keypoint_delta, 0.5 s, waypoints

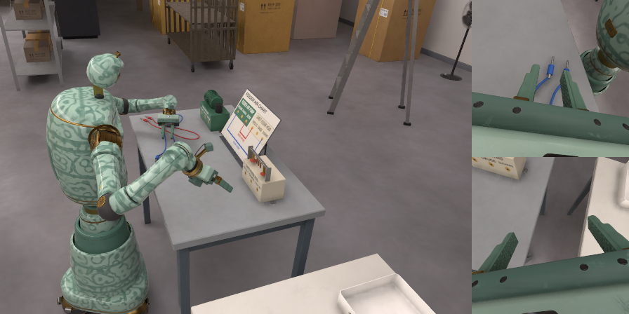R -23 778 1085, 60 73 33, 69 -25 -68, 110. L -309 968 1764, 3 58 -81, -100 1 -3, 34. Base. Camera 1072, 3 52 85, 100 -5 0

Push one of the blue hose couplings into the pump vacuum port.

R500500500500500501500501500 L511523485488513513488515507 B500500500
